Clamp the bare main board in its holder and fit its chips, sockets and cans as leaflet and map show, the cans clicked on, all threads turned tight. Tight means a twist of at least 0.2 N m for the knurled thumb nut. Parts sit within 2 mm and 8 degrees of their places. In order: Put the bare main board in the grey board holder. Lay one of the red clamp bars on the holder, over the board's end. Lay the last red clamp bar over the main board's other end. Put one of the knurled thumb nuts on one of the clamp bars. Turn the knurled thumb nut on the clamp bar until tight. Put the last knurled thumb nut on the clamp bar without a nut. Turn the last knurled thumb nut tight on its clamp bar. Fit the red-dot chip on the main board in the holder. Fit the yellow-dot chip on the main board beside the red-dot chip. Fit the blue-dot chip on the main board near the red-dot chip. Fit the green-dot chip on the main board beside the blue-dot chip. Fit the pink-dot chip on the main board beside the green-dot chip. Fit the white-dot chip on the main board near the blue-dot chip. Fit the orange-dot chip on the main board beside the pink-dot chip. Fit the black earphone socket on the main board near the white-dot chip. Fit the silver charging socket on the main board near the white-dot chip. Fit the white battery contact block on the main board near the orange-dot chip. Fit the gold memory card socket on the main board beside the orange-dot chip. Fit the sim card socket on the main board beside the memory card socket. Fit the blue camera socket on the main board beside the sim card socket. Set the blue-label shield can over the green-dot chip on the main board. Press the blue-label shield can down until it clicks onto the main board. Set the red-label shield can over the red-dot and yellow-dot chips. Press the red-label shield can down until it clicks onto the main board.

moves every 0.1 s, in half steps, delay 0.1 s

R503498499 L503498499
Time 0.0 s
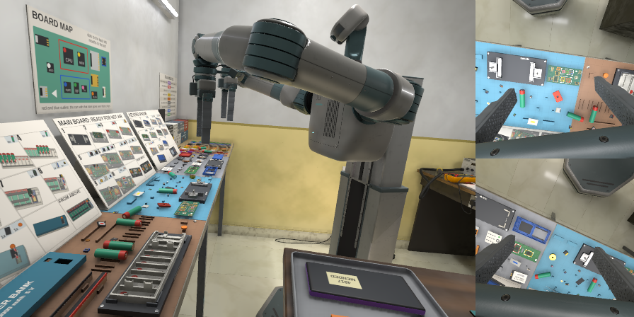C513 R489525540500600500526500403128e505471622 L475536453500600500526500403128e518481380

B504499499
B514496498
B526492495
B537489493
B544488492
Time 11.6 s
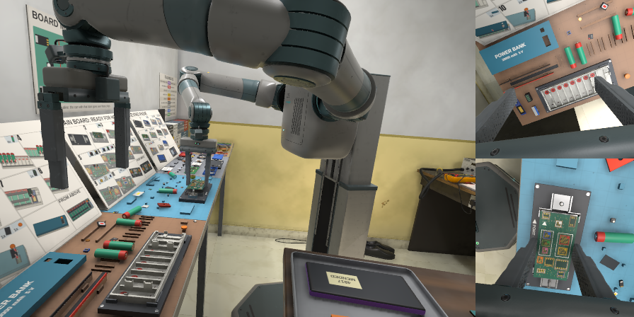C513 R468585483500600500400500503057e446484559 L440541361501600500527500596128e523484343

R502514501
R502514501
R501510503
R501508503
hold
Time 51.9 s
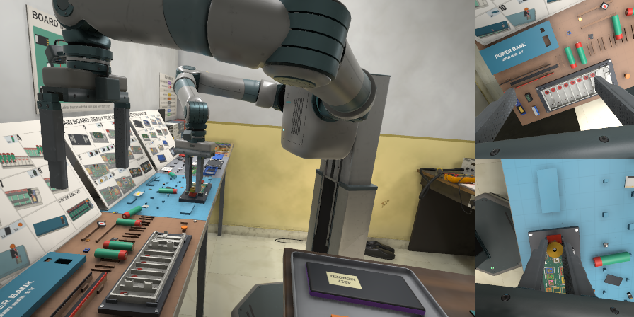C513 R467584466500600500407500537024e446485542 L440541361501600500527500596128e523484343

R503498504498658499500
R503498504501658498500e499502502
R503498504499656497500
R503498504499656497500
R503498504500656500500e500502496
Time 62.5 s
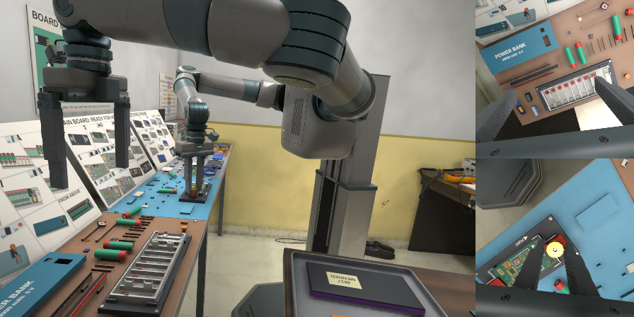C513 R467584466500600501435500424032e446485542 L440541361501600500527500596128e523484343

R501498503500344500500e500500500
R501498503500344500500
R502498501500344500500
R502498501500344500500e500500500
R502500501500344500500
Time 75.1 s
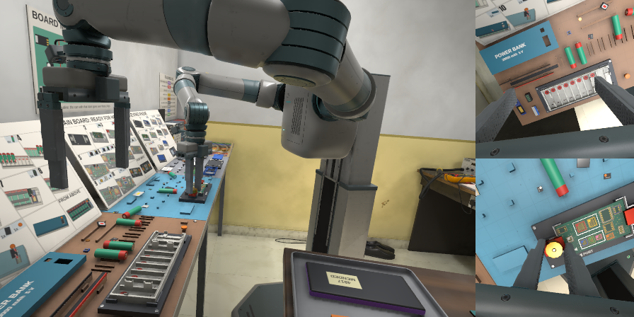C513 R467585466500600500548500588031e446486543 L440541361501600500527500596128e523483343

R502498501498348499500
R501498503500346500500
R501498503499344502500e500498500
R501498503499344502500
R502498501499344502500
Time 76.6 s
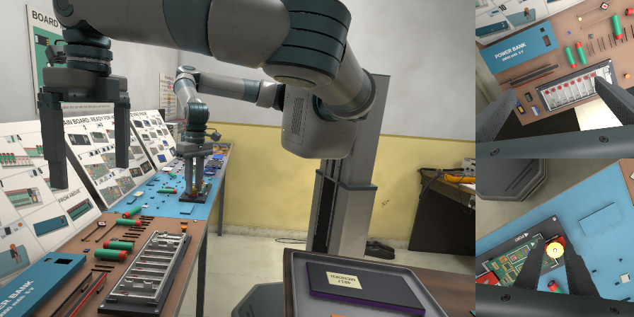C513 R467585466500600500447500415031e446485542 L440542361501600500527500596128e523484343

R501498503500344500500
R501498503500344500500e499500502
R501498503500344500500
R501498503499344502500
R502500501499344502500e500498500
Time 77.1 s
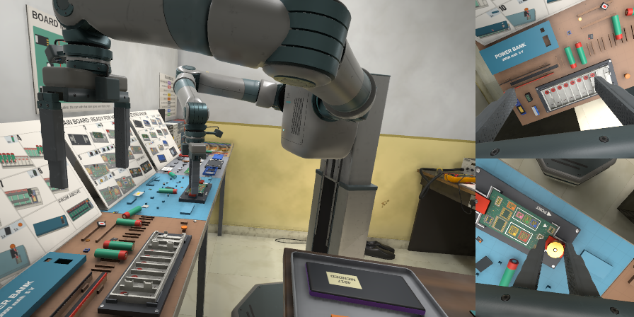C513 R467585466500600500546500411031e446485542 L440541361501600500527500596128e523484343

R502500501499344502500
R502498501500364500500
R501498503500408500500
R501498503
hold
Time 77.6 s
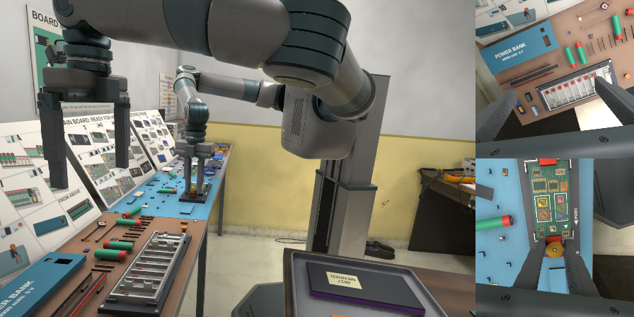C513 R467585466500600500597500475031e446485542 L440541361501600500527500596128e523484343

hold
hold
hold
R504498502500514500500
R504498502500526500500
R504498502500526500500
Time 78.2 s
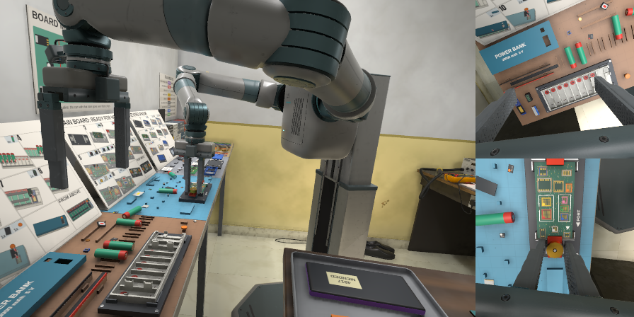C513 R467585466500600500598500482031e446485542 L440541361501600500527500596128e523484343

hold
hold
hold
hold
hold
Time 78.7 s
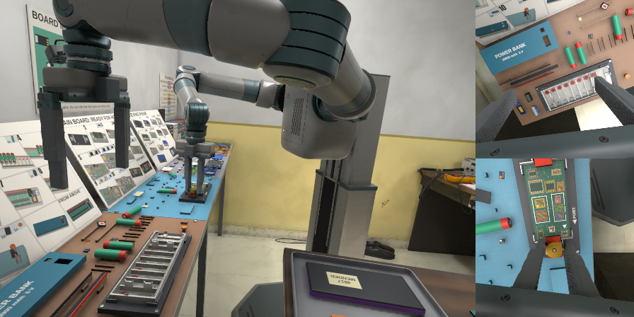C513 R467585466500600500596500471031e446485542 L440541361501600500527500596128e523484343

R501498503500500500469
hold
hold
hold
R502498501500524500500
R502498501500570500500e500500496
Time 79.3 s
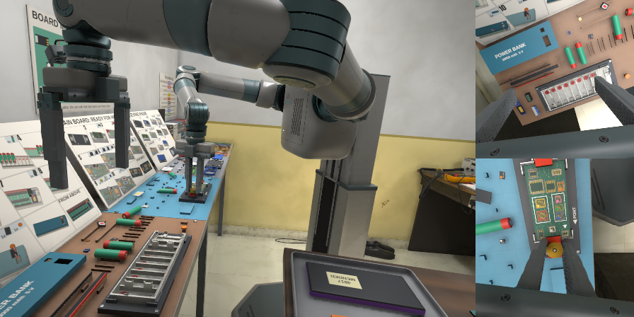C513 R467585466500600500595500470026e446485542 L440541361501600500527500596128e523484343

R502498501500614500500
R502498501500642500500
R502498501500654500500e500504496
R502498501500658500500
R501498503500658500500
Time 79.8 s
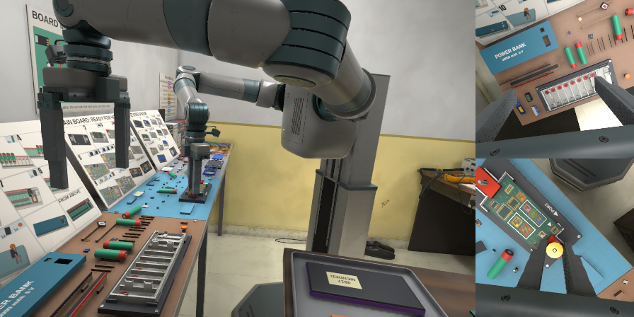C513 R467585466500600500548500412026e446485542 L440541361501600500527500596128e523483343

R501498503500660500500e500500500
R501498503500660500500
R501498503500660500500
R501498503500660500500
R501498503500660500500e499504502
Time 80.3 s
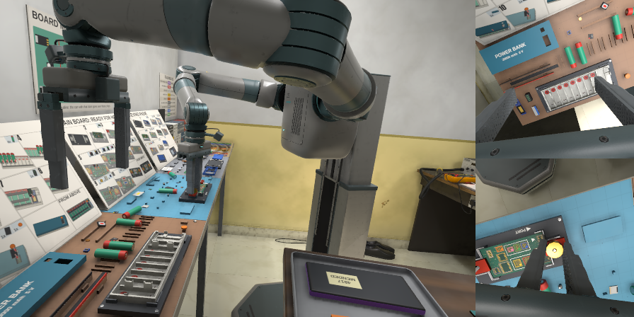C513 R467585466500600500447500415026e446485542 L440542361501600500527500596128e523484343

R503498504500660500500
R503498504500658500500e500496500
R503498504500644500500
R503498504500620500500
R503498504500596500500
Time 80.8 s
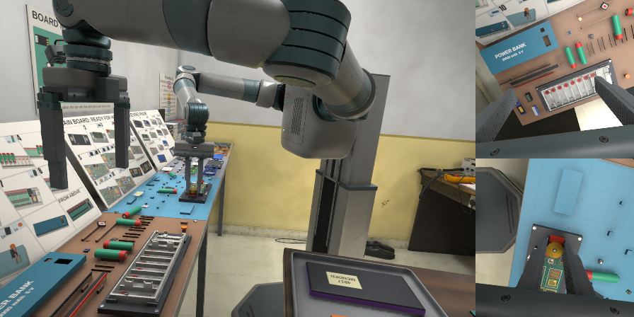C513 R467585466500600500400500502026e446485542 L440542361501600500527500596128e523483343

R503498504500582500500
R503498504500574500500
R503498504500572500500
R503498504500572500500
R503498504500572500500e500498500
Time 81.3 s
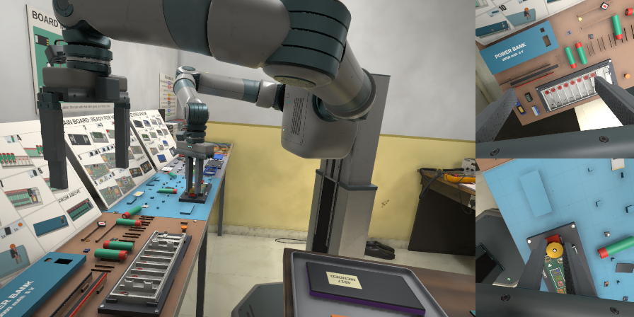C513 R467585466500600500416500554026e446486542 L440542361501600500527500596128e523483343

R503498504500572500500
R503498504500570500500
R503498504500570500500
R503498504500570500500
R503498504500570500500
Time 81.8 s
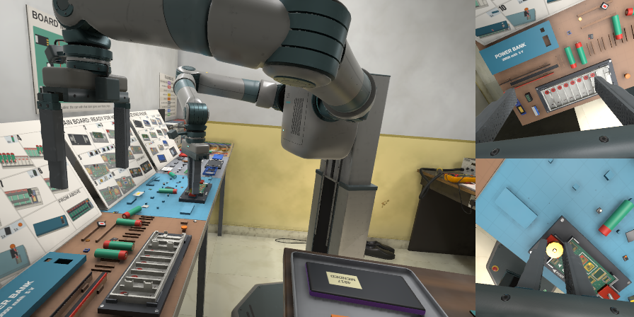C513 R467585466500600500446500584026e446486542 L440542361501600500527500596128e523484343

R504498502500570500500
R504498502500572500500e500500496
R504498502500572500500
R504498502500564500500
R504498502500550500500
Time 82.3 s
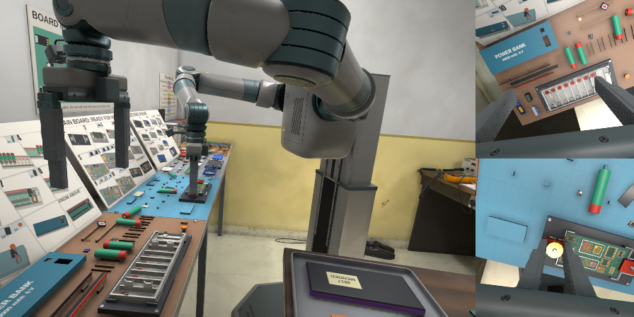C513 R467585466500600500494500600026e446486542 L440541361501600500527500596128e523483343

R503498504500538500500
R501498503500530500500
R501498503500526500500
R501498503500524500500
R501498503500530500500
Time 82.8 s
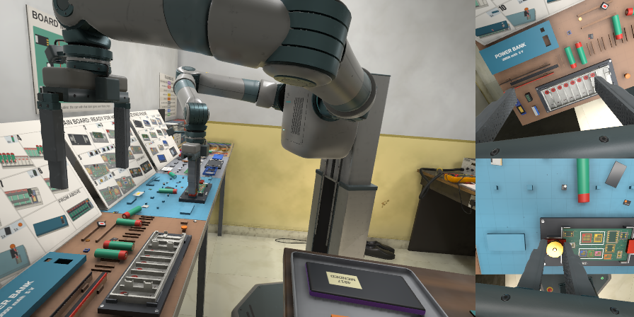C513 R467585466500600500519500598025e446486542 L440542361501600500527500596128e523483343

R501498503500544500500
R501498503500556500500
R503498504500566500500e500500500
R503498504500562500500
R501498503500486500500
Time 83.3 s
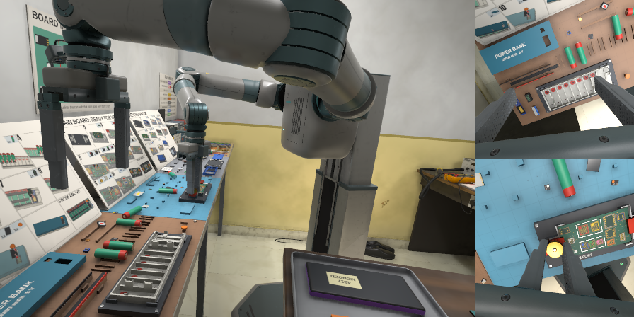C513 R467585466500600500549500587024e446487542 L440542361501600500527500596128e523483343

hold
hold
hold
hold
R501498503500522500500
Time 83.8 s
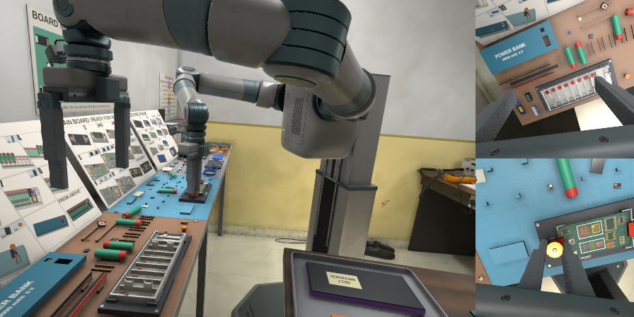C513 R467585466500600500540500592024e446486542 L440541361501600500527500596128e523483343

R501498503500542500500
R501498503500546500500
hold
hold
hold
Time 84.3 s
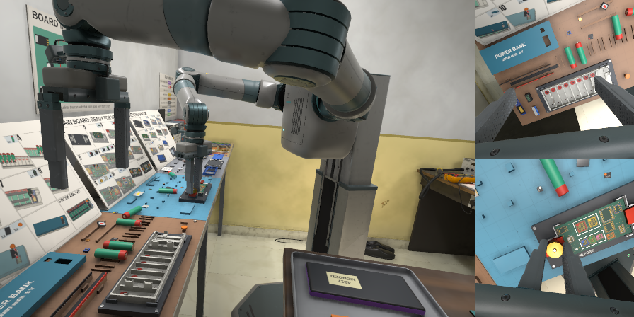C513 R467585466500600500556500583024e446487542 L440541361501600500527500596128e523483343

hold
hold
R504498502500504500510
hold
hold
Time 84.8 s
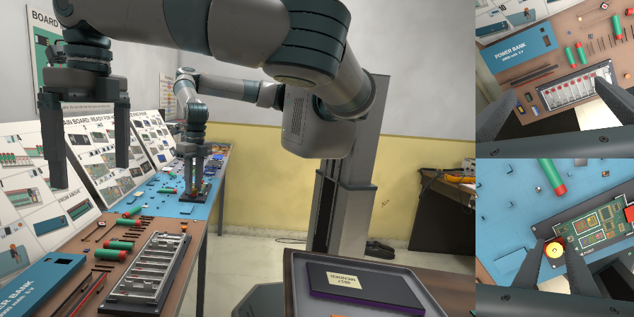C513 R467585466501600500558500582034e446487542 L440541361501600500527500596128e523484343

hold
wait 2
R501490503499500502500
R500478504
R500466518499498502500
R498458535499496502526
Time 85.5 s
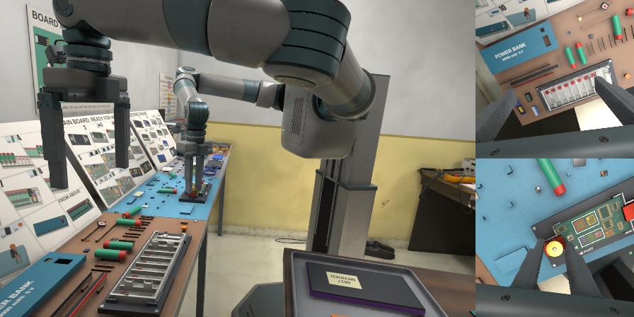C513 R467583466500600500558500581034e446486543 L440542361501600500527500596128e523484343

R496462565500496500500
R492468592500494500500
R490480622e508482621
R488488644500494500500e516482640
R486494656500494500500
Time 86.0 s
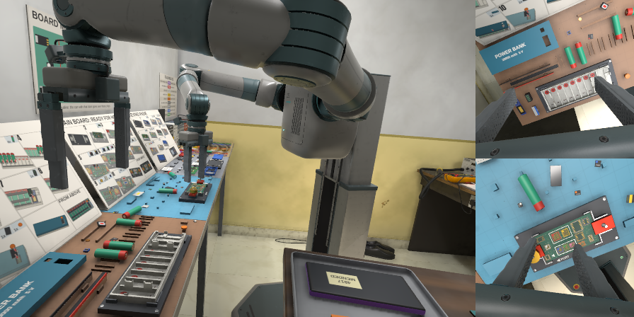C513 R466577480499600500556501583060e446482556 L440541361501600500527500596128e523483343

R488496662500492500500
R487498664
R486498665501494498500e560504669
R486500665503494499500e570504663
R486500665503494499500e583506665
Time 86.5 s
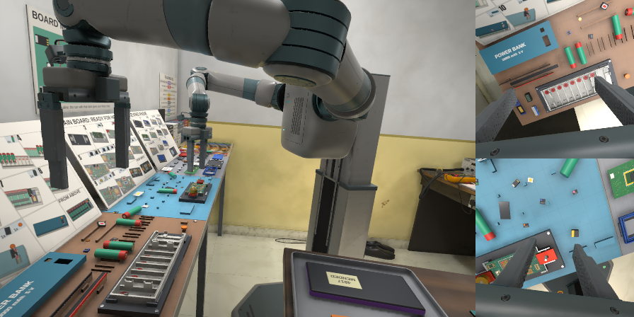C513 R462577511500600499552501585060e453480588 L440541361501600500527500596128e523483343

R487500664502494501500e594512660
R489498665502494501500e606516654
R491500664502494501500e615520645
R494498663502492501500e626526640
R502500665e635532628
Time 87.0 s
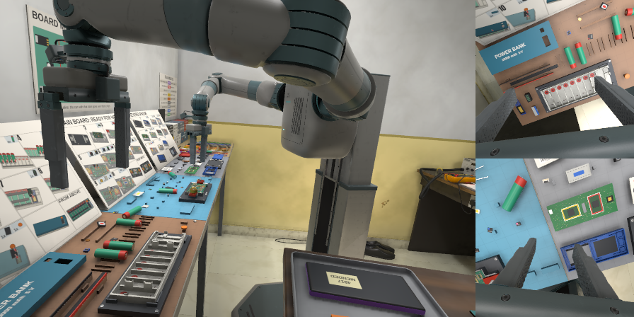C513 R459577540499600499549501587060e472482620 L440541361501600500527500596128e523483343

R507498663501494498500
R516498663503494499500
R522498661502494501500
R525500663502494501500
R528500662502494501500
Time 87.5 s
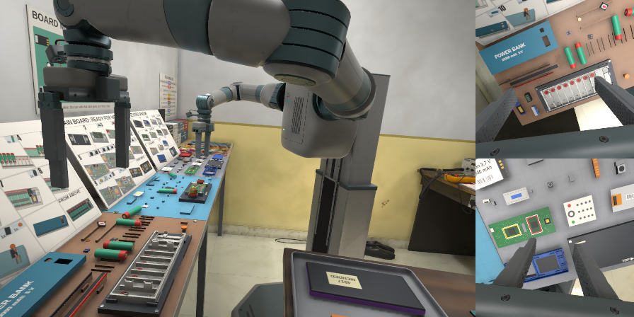C513 R460577574500600499544501590060e500490644 L440541361501600500527500596128e523483343

R530498663503494499500
R531498661503494499500e649562542
R531498661503494499500e638562529
R529498660502494501500e628562518
R529498660502494501500e616556509
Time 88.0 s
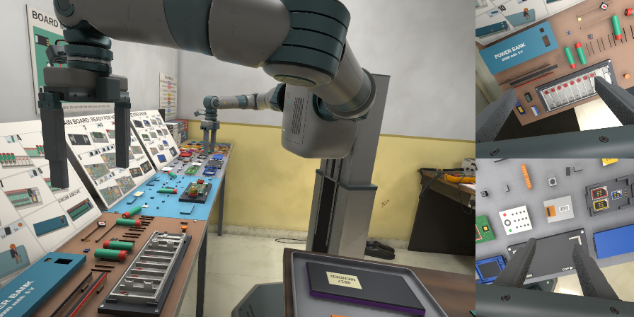C513 R465577605500600499541501591060e531503656 L440541361501600500527500596128e523484343

R528498662502494501500e599544503
R530500663503494499500e583536499
R530498663503494499500e571528498
R528496662503494499500e560522497
R528496662502494501500e545518496
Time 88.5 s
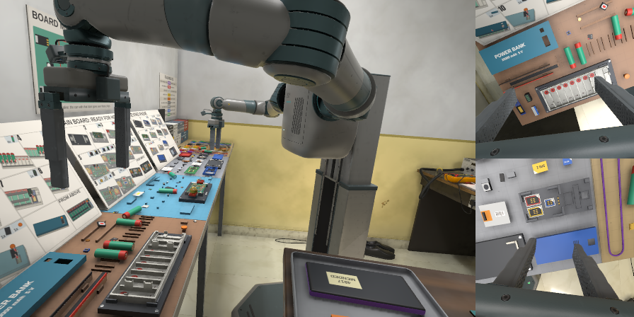C513 R470577636500600499537501593060e552512657 L440541361501600500527500596128e523484343

R528496662502494501500e533510497
R528496662502494501500e519504498
R528496662503494499500e509496500
R528498662504494500500e499492502
R528500662504492500500e487490503
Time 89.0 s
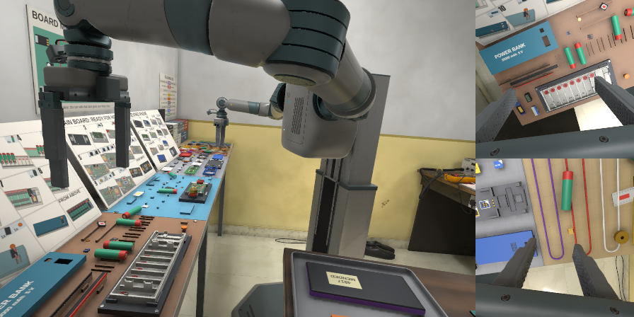C513 R475577667500600498533502594060e560515656 L440541361501600500527500596128e523484343

R526504657e476490503
R521512636504494502500
R517522607
R510530572
R505532543504498500500
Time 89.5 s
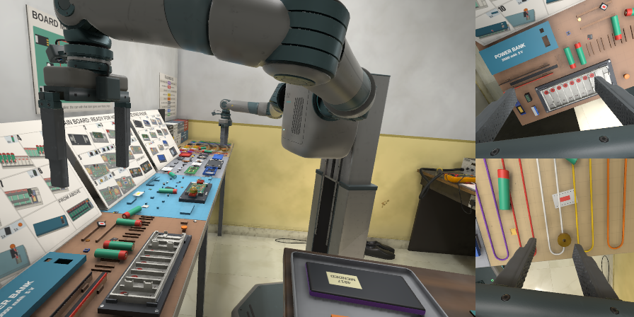C513 R480580692500600498529502596060e557513657 L440541361501600500527500596128e523484343

R501528521
R500522509
R501514503
R500508500
hold
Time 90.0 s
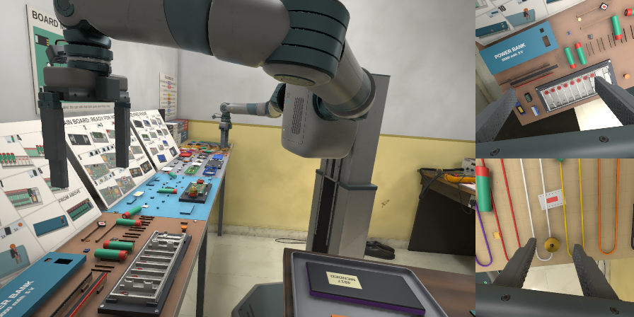C513 R480585698500600500528500596060e555513657 L440541361501600500527500596128e523484343

hold
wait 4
R502496496
hold
hold
R504496497
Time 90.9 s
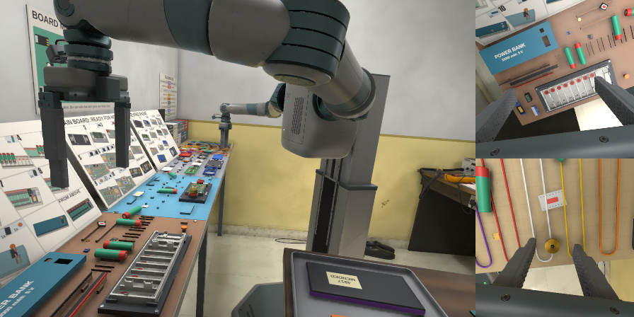C513 R480586698500600500528500596060e555513657 L440541361501600500527500596128e523484343

hold
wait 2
R503498495500532500500e498506499
R504498493500564500500
R504498493500590500500e501510498
R505498494500596500500e500506500
